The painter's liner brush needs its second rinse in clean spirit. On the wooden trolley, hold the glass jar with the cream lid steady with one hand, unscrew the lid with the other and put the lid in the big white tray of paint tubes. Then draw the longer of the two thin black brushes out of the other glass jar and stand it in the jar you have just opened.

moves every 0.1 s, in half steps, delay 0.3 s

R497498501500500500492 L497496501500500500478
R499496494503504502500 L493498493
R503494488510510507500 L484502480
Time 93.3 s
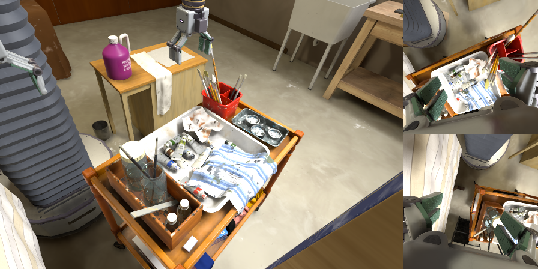C545 R412573339500600500574500567112e319529302 L501585425500600500574500567112e451525514

R509490475519520515500 L470508454500498500500
R514490464531530522500e527488510 L455514426500496500500
R520488458541540524500e531484511 L443520404500496500500
R523486458547544523500 L440522394501496498500
R524488463549544520500 L439524392501494498500
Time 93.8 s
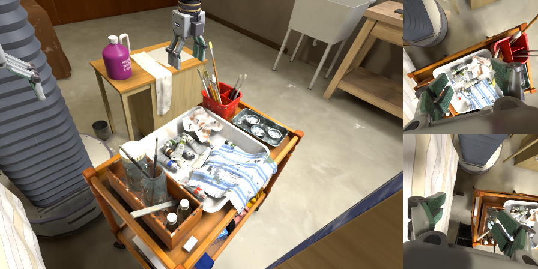C545 R414572336492599510581500559104e321529303 L497587419499600500573501568090e452531511

R525490466551546517500 L439524392498494499500
R528492471552546512500 L439526392498494499500
R532494473552544508500 L441526393498494499500
R536498473553544503500 L442528391498494499500
R541500474553546499500 L445530390498494499500
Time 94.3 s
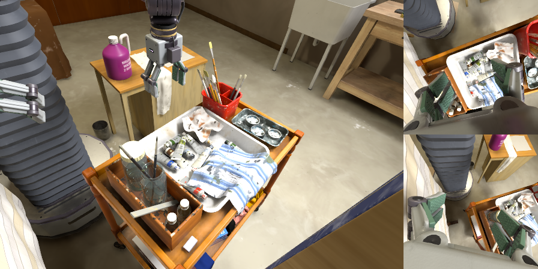C545 R421569325487581557598500522104e328530307 L482594390500600500570500571090e454550489

R545502479552546493500 L445530393
R545504482550544489500 L448528400500498500500
R539504487540534490500 L460522419
R529504492527524491500 L473514447
R517500499513514494500 L486506474
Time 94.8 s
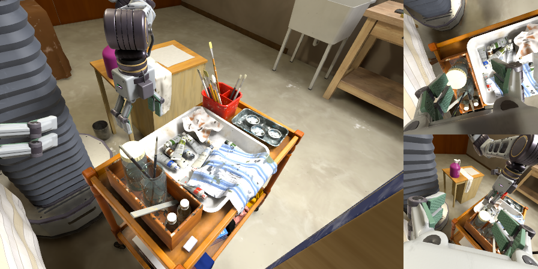C545 R433570318516545588598500481104e332537313 L468602361500600501567500574090e450561462

hold
L499498502
L501498503
hold
hold
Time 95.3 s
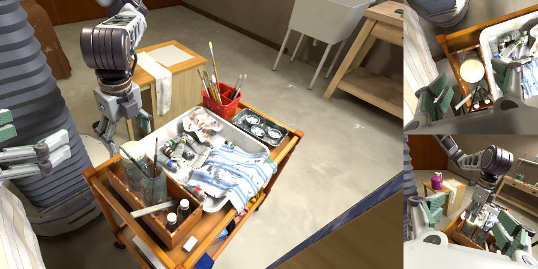C545 R439571316532528591594500467104e334542316 L464605350500600501567499575090e447563449

hold
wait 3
R494494506
R493492507 L498496503
L498494503
hold
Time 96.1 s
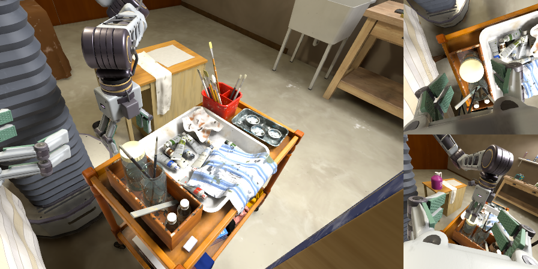C545 R439571316532528591594500467104e334542316 L464606350500600500567500575090e447563449

R495496504
hold
L497498501
L498508499
L501524498
L502542497
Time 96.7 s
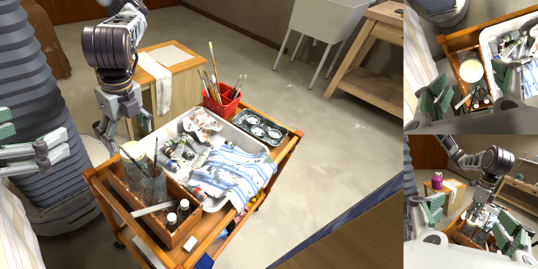C545 R439570317532528591594500467104e333543316 L464605351500600500567500575090e447563450

L502554497e493506493
L500552500
L499540502
L497522501
hold
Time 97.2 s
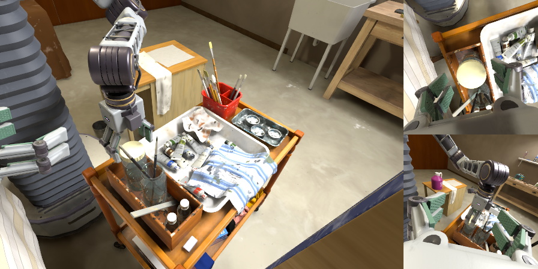C545 R439570317532528591594500467104e333543316 L465615350500600501567499575090e446564449

hold
hold
L499496502498498499460
L499498502498498499460
L497498501500500500460
L497496501500500500460
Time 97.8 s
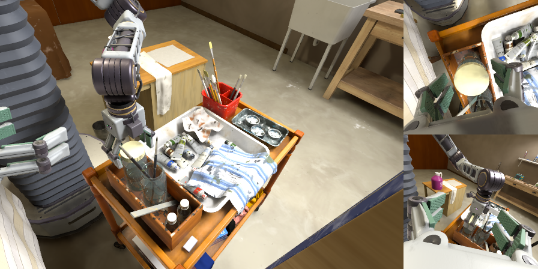C545 R439570317532528591594500467104e333543316 L465620350500600500567500575090e445565449

L497496501500500500490
L497496501500500500490
L497496501500500500490
hold
hold
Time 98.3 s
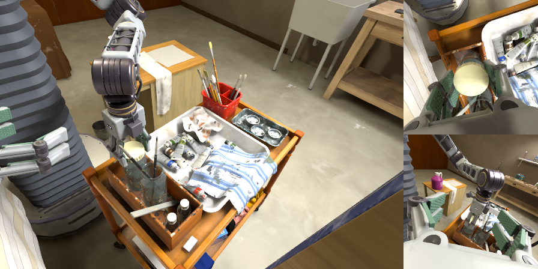C545 R439570317532528591594500467104e333543316 L465620350500600500566500575063e444565450

hold
hold
hold
hold
hold
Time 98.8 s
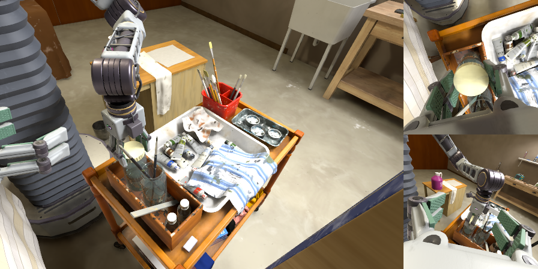C545 R439570317532528591594500467104e333543316 L465620350500600500566499575063e444565449

hold
L497480501
L497460501500502500500
L500428500500510500500
L499408502500522500500
L499408502500546500500
L499424502500570500500
L497436501500584500500
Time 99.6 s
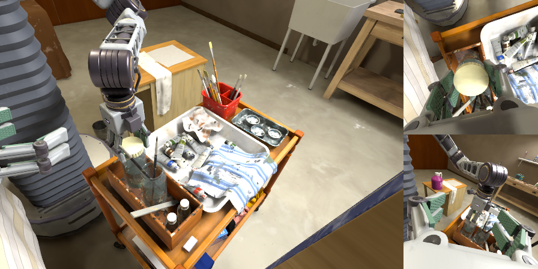C545 R439570317532528591594500467104e333543316 L464613350500600500568499573063e446564449

L498440499500586500500
L497444501500586500500
L496446500499586502500
L494448498500586500500
L491448496500586500500
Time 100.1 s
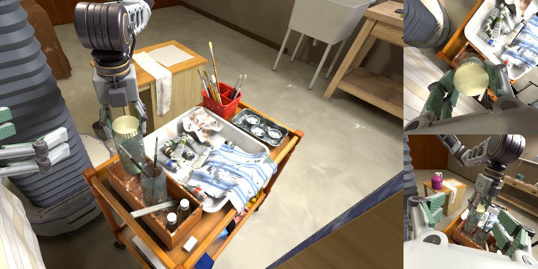C545 R439570317532528591594500467104e333543316 L464594349501600500598500520063e452555449

L488450492500586500500
L487450491500586500500e512464482
L485452490500586500500e510464480
L482454488500586500500e509464479
L478458486499586502500e513454480
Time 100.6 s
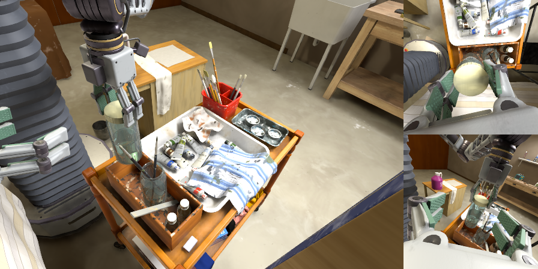C545 R439570317532528591594500467104e332543316 L463582348500600500583500445063e456547447

L476458485499586502500e511454479
L476458485500584500500e505466474
R495496504 L473458483500586500500e498476470
R500498512 L471460482500586500500e497474467
R504502524 L471460479500586500500e502454471
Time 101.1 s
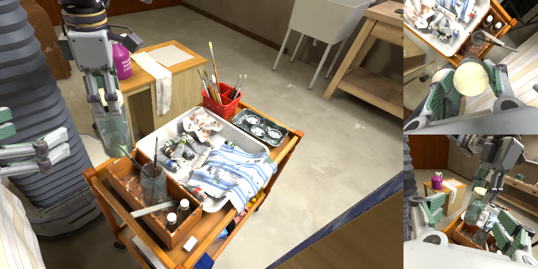C545 R439570317532528591594500467104e333543316 L459571345500600500519500402063e460536444

R509508544 L469458478499586502500e501454472
R515514557 L469454478499586502500e496462469
R518516564 L466456478497582501500e493470467
R519514562 L468458479498572499500e495456468
R513510549 L471462482500550500500e493458470
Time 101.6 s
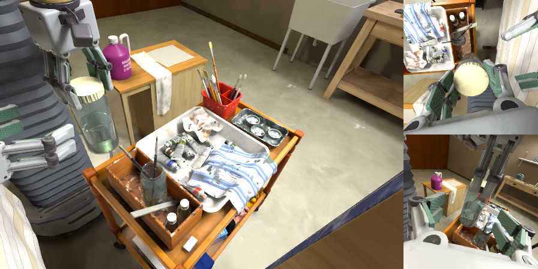C545 R440572321532528591594500467104e332545316 L452562339500600500444500417063e460527437

R507504530 L478466486500526500500
R500502514 L487480494
L494490498500502500500
hold
hold
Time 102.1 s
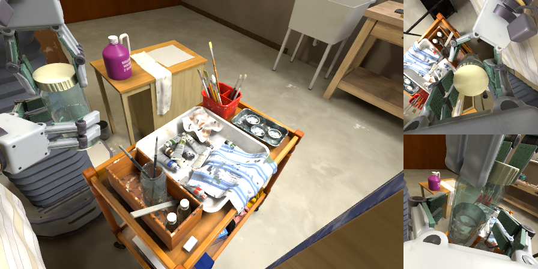C545 R445576335532528591594500467104e332549319 L445553333500600500409500458063e459518431

hold
hold
R497496501
hold
hold
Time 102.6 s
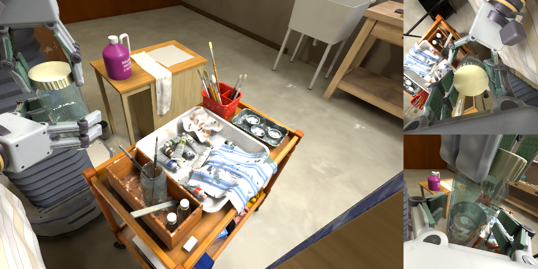C545 R445576335532528591594500467104e332550319 L444552333500600500409500459063e459518431

hold
R496496502500500500460
R496496502500500500460
R496496502500500500460
R496496502500500500460
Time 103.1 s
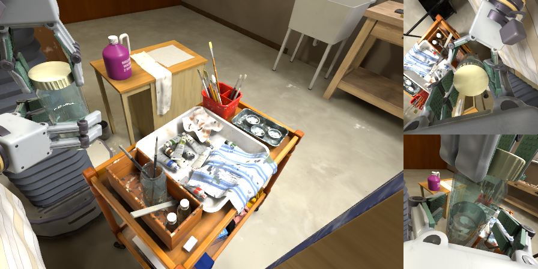C545 R445576335532528591594500467104e332550319 L444552333500600500409500459063e459518431

R499496502500502500460
R499496502500502500490
R499496502500500500490
R499496502500500500490
hold
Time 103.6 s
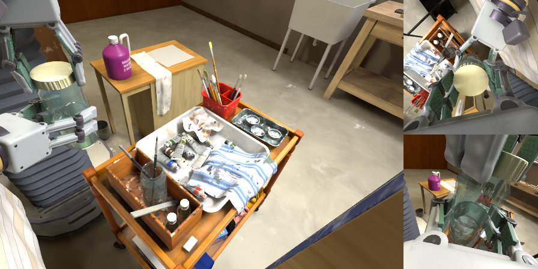C545 R445576335532528591594500467070e332550319 L445552333501600500409501459063e459518431

hold
hold
hold
R498496503 L496494502499478502500
L497494501500452500500
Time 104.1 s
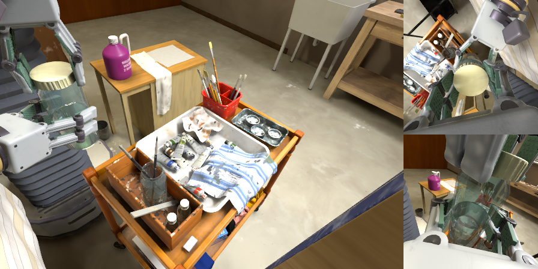C545 R445576335532528591594500467070e332550319 L445552333501600500409501459063e459518431

L499494502500428500500
L499496502498416499500
R498498503 L499494502498412499500
L497494501497412501500e497502493
L494494501497414501500
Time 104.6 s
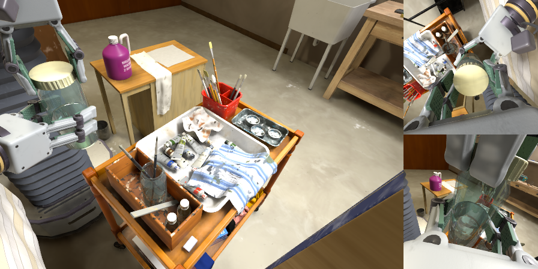C545 R445576335530528591595500469070e333549320 L445552333501600501424501435063e459518430

L496494502498414499500
L497492501498414499500
R498496503 L497494501497414501500
L497494501497416501500
L497494501497416501500e496506495
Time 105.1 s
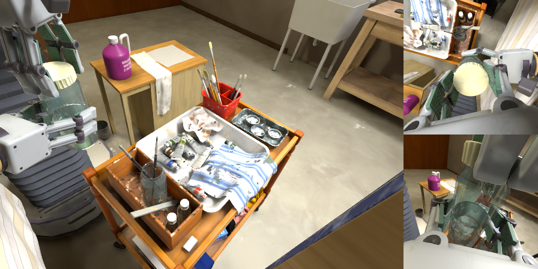C545 R445576335532528591594500467070e332550319 L445552333501600500492501400063e459520430

L496492500497416498500
L496492500497414498500
L496494500497414498500
L498494499496416500500
L498494499496414500500e498502496
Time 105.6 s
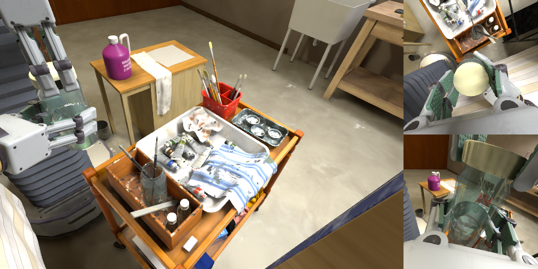C545 R445576334532528591594500467070e332549319 L445552333501600501564500423063e458522429

L498494499497414498500
L498492499497414498500
L500492500497416498500
L500494500497414498500
L500494500497414498500
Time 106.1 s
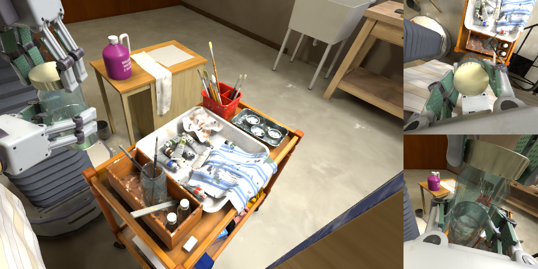C545 R445576334532527591594500466070e332550319 L445552333501600501600499490063e457524429

L500494500497414498500
L500494500498414496500
L500494500498416496500e494506491
L500494500498416496500
L500492500498414496500
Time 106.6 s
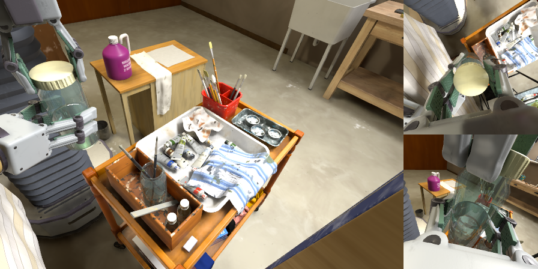C545 R445576334532527591594501466070e332549319 L445552333501600502578498563063e456527427

L502494501498414496500
L502494501497414498500
L502494501498414496500e494506494
L500492500498414496500
L499492502498416496500e494504494
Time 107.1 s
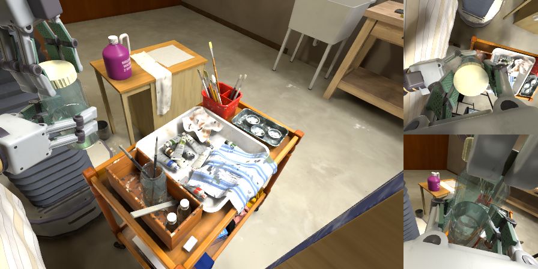C545 R445576335532527591594501466070e332550320 L444552333501600502512498599063e454530426

L499490502498416496500e498500496
L501488503498422499500e500492496
L499490502500440500500e499494497
L499490502500460500500e499492494
L499496502500480500500
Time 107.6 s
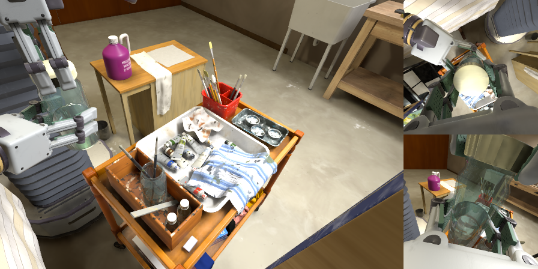C545 R445576335532528591594500467070e332550319 L445551333501600501439500579063e453532425

hold
hold
L498480503e502482497
L503464507e508466498
L521460526498504499500e520464520
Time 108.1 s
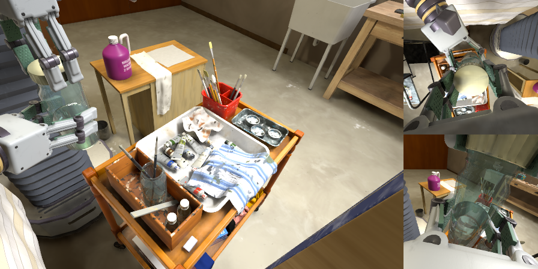C545 R445576335532528591594501466070e332550319 L445550333500600501417499556063e454531425

L539476549500510500500e532466549
L560510570500514500500e536486573
L569548581500518500500e530516586
L572572584502520501500e524526592
L571572582502522501500
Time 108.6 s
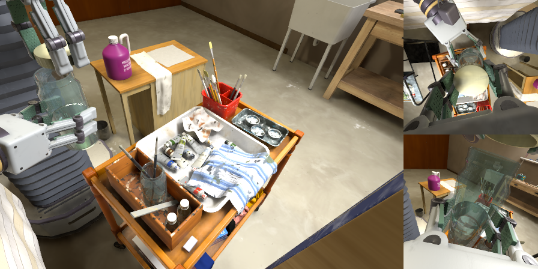C545 R445576335532528591594500467070e332550319 L449544338501600501419500558063e458524431

L570572579500522500500
L568574580500524500500
L566574578501524498500
L567576577501524498500
L565578576500524500500
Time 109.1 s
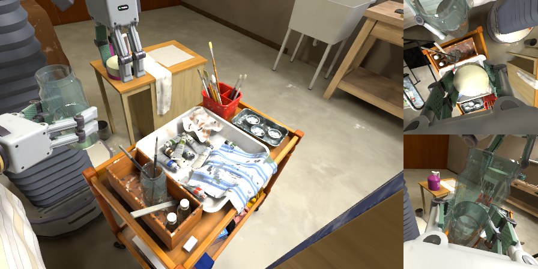C545 R445576335532528590594500467070e332550319 L468561359501600500431500572063e464529457

L565580573500524500500e494504561
L559586567500524500500e492504552
L550592559500524500500e492510535
L534594543500522500500e490524520
L519594526501520498500
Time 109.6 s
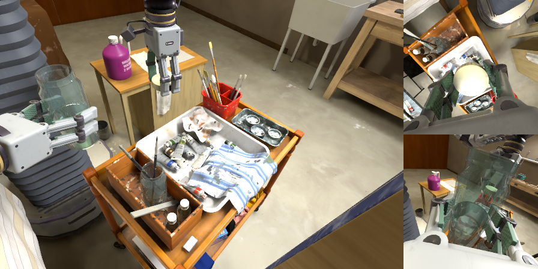C545 R445576335532528590594500467070e332550319 L487582379501600500449500586063e463532478

L508596513499518497500
L500596504499518497500
L497598501498516499500
L496600500498514499500
L496598500498514499500
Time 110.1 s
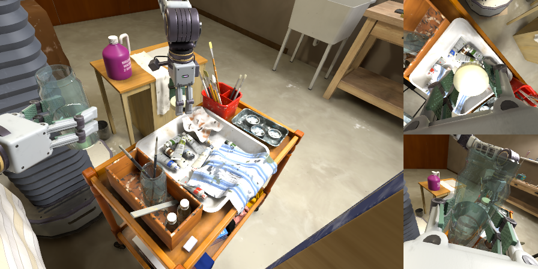C545 R445576335532528590594500467070e332550319 L496608389501600501467500594063e461537484

L496596500500514500500
L496586500
L496570500e489528469
L496548500499500497500e493518474
L497530501
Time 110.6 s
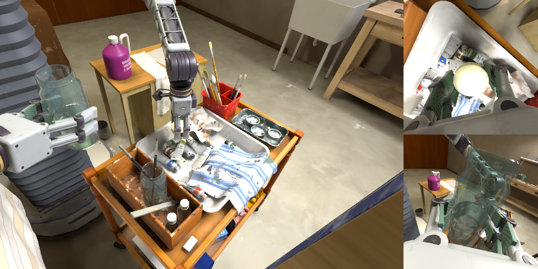C545 R445576335532528590594500467070e332550319 L496636389501600500480500598063e458547479

L496514500
hold
hold
hold
L497498501500500500519
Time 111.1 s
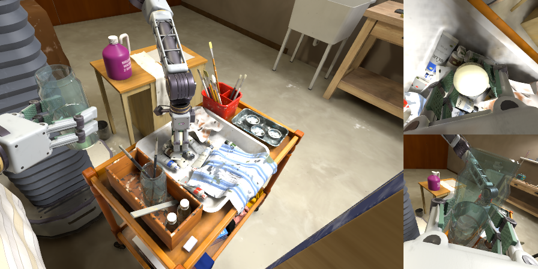C545 R445576335532528590594500467070e332550319 L496649389501600500481500598063e456551475

hold
hold
hold
hold
hold
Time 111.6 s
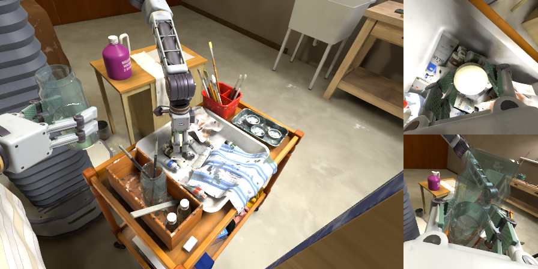C545 R445576335532528591594500467070e332550319 L496649389501600500481500598077e456551474

L499486502
L499472502
L497446501498504499500
L496414500500510500500
L498390499500520500500
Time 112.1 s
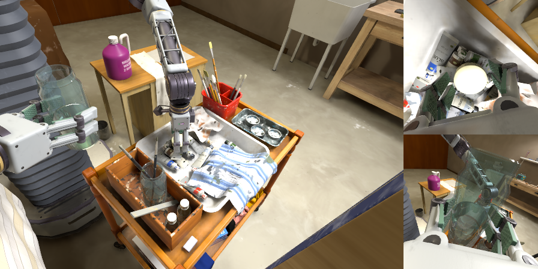C545 R445576335532528591594500467070e332550319 L496648389501600500481500598082e456551475

L498376499500532500500
L494374498502542501500e517454514
L490372493502548501500e517452506
L478376483502552501500
L465380473502554501500
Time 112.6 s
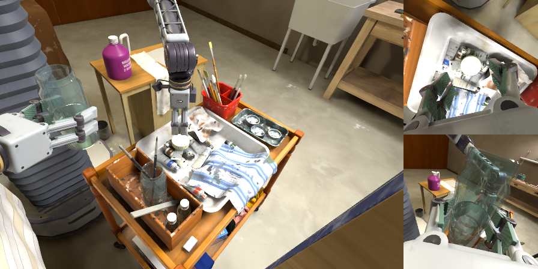C545 R445576335532528591594500467070e332550319 L495623389502600499499501600082e459543482

L450388463502556501500
L439394454501558503500
L434400450501560503500
L433402449500560500500
L434402448500560500500
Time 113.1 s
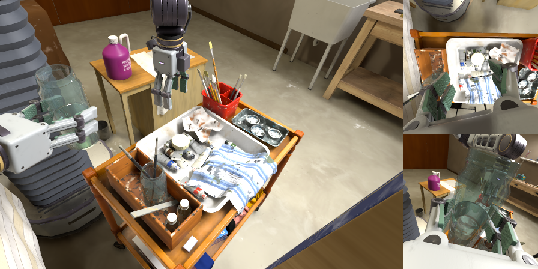C545 R445576335532528591594500467070e332550319 L487593383501600499546500589082e462533483

L434404443502560501500e509480427
L433410438502560501500e506478421
L434414433500558500500
L434418429500556500500
L435422424500554500500
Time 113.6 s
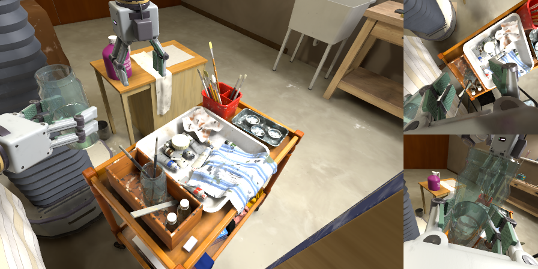C545 R445576335532528591594500467070e332550319 L471568368500600500586500551082e465528470

L436426418500552500500
L437430417500550500500
L439442418500548500500e477450404
L442460424500542500500e477434421
L458496444500532500500e482450448
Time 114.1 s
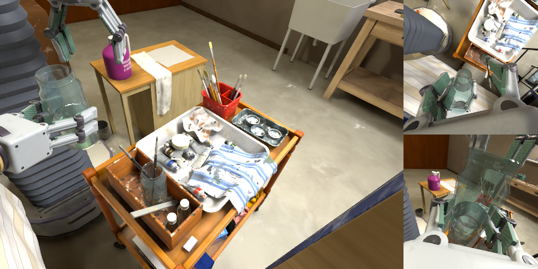C545 R445576335532528591594500467070e332550319 L455548348500600500600500503082e464522447

L479538474498522499500e491490480
L495560497497512501500
L501554506
L501532506
hold
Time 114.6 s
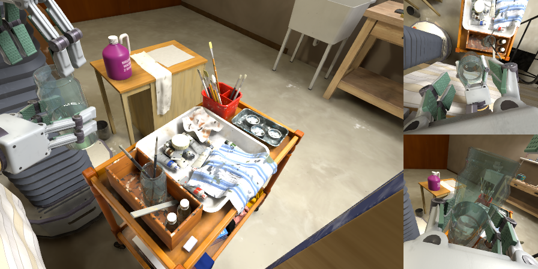C545 R445576335532528591594500467070e332550319 L444547333501600501596500472082e460511430

hold
hold
L496498502500500500460
L499498502500500500460
L499498502500500500460
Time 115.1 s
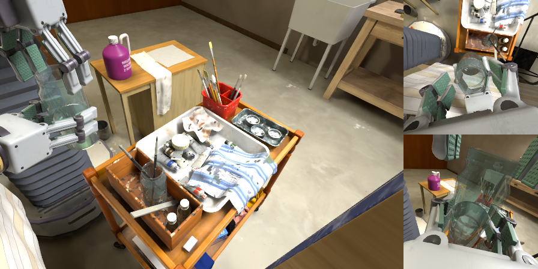C545 R445576335532528591594500467070e332550319 L445553334500600500596500472082e460515432

L499498502500500500460
L496498502500500500460
L496496502500500500490
L496496502500500500490
L499498502500500500490
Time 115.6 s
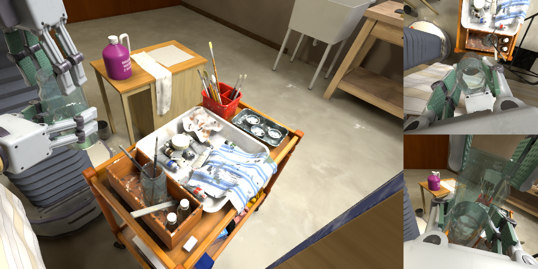C545 R445576335532528591594500467070e332550319 L445553333500600500596500472055e460515432

L499498502
hold
hold
hold
hold
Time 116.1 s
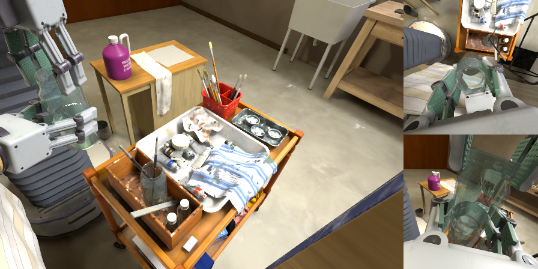C545 R445576335532528591594500467070e332550319 L445553333500600500596500472055e460515432

R496494502498500499534
hold
hold
R496500502500500500500
hold
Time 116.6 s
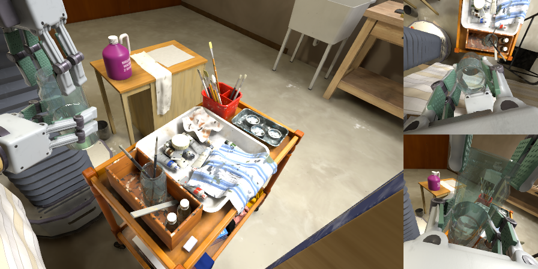C545 R445576335532528590594500467075e332550319 L445553334500600500596500472055e460515432

hold
hold
hold
R495494497
R490492489 L497492501
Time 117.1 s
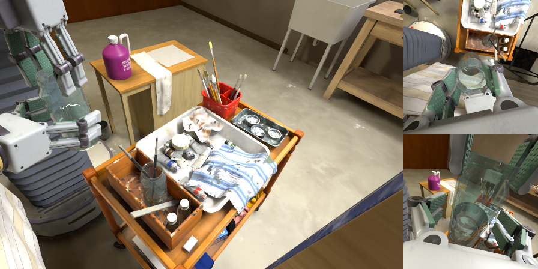C545 R445576335532528590594500467104e332550319 L445554334500600500596500472055e460516432

R484486473 L502498504
R477482454 L511508512
R476478442 L526530526500498500500
R474478440 L545550541500492500500
R478480450 L556566550500476500500
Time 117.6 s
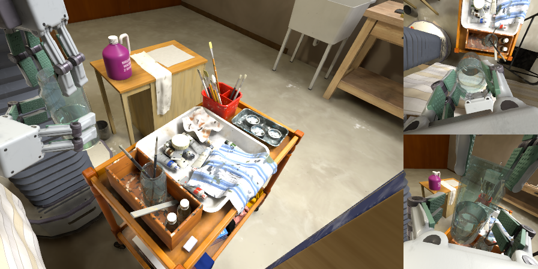C545 R443574331532528590594500467104e331549318 L446554334500600500596500472055e460516432

R483484467 L559576552500454500500e513526554
R490488486 L549578546500442500500
R492494497 L536574533500440500500
R494496501 L519570519500446500500
L510568511501450498500
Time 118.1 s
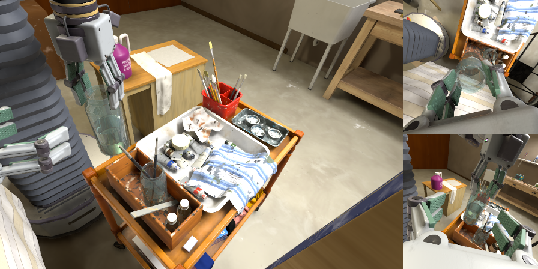C545 R439570317532528590594500467104e332543316 L459571345500600499600500495055e464522445

L503570507501456498500
L498570503500464500500
L496570502500474500500
L498570503e490524489
L496574502e489524488
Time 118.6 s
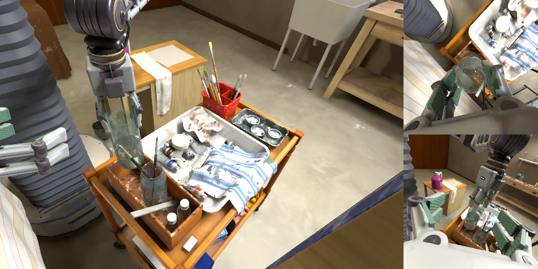C545 R439570317532528590594500467104e332542316 L463591349500600500592500540055e463530450

L497578501e487528487
L496570500
L497552501
L497530501
L496520502
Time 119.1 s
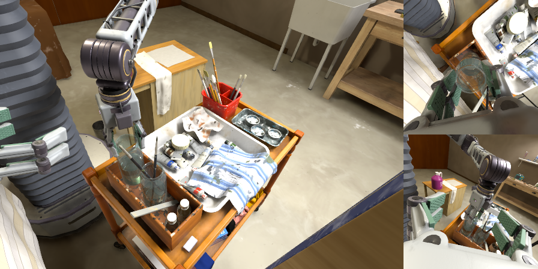C545 R439570317532528590594500467104e332542316 L463613349500600500588500548055e461537449

L496510502
hold
hold
L499500502
hold
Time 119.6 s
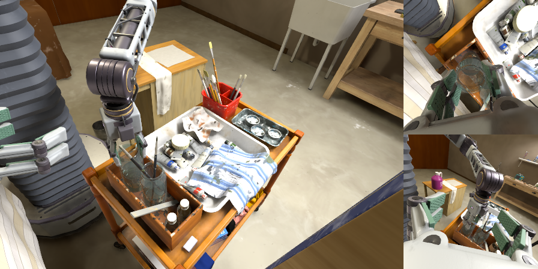C545 R439570317532528590594500467104e332542315 L463620349500600500588500547055e459541448

L498500503500500500517
hold
hold
hold
hold
